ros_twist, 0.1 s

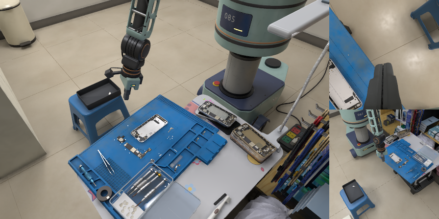R 664 -77 478, 29 -7 -95, -28 -96 -2, 0. Camera 945 521 1083, -44 -55 -71, -77 63 -1

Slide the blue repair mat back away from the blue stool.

twist: {linear: {x: 0.037, y: 0.231, z: 0.005}, angular: {x: -0.07, y: 0.03, z: 0.27}}
gripper: {position: 0.000}
